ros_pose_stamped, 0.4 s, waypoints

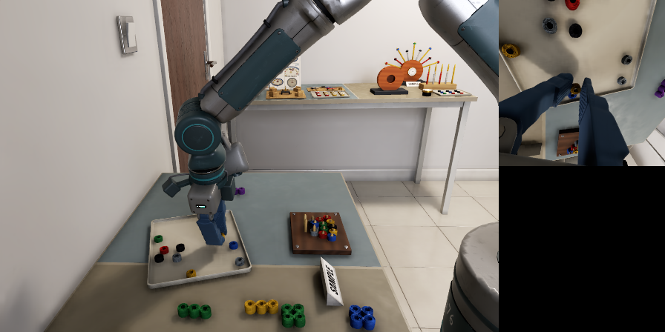R 618 -52 37, 0 -25 -97, 2 -97 25, 16. Base. Camera 426 544 432, 19 -91 -38, -98 -19 -3
pose: {position: {x: 0.6184, y: -0.0518, z: 0.0373}, orientation: {x: 0.992, y: 0.010, z: 0.000, w: 0.124}}
gripper: {position: 0.0164}
base: {forward: 0.0000, left: 0.0000, turn_left: 0.000}

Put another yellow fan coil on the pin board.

pose: {position: {x: 0.4876, y: -0.0973, z: 0.0702}, orientation: {x: 0.988, y: -0.097, z: -0.017, w: 0.120}}
gripper: {position: 0.0124}
